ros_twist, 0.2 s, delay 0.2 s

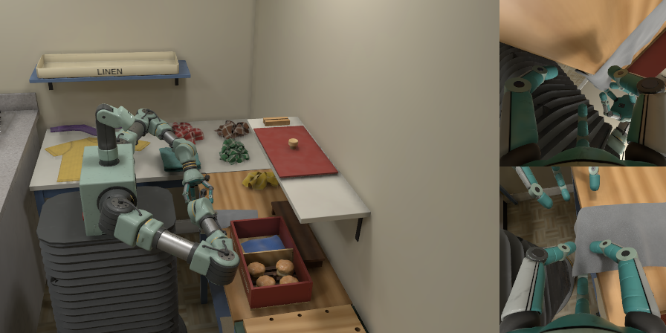R 355 39 23, 15 70 -69, 77 -52 -36, 25, tips 0 -20 146, 18 10 146, -18 10 146. L 355 171 15, 15 -71 -69, 92 -16 36, 85, tips 0 51 147, 44 -25 147, -44 -25 147. Base. Camera 127 -1540 1156, 22 85 -49, 97 -22 4

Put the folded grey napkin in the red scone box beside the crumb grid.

right_twist: {linear: {x: -0.002, y: -0.012, z: -0.011}, angular: {x: 0.00, y: 0.00, z: 0.00}}
right_gripper: {position: 0.012}
right_thumb: {thumb_x: 0.000, thumb_y: 0.013, thumb_z: 0.000}
right_index: {index_x: -0.011, index_y: -0.006, index_z: 0.000}
right_middle: {middle_x: 0.011, middle_y: -0.011, middle_z: 0.000}
left_twist: {linear: {x: 0.000, y: 0.000, z: 0.000}, angular: {x: 0.00, y: 0.00, z: 0.00}}
left_gripper: {position: 0.085}
left_thumb: {thumb_x: 0.000, thumb_y: 0.000, thumb_z: 0.000}
left_index: {index_x: 0.000, index_y: 0.000, index_z: 0.000}
left_middle: {middle_x: 0.000, middle_y: 0.000, middle_z: 0.000}
cmd_vel: {linear: {x: 0.000, y: 0.000}, angular: {z: 0.00}}
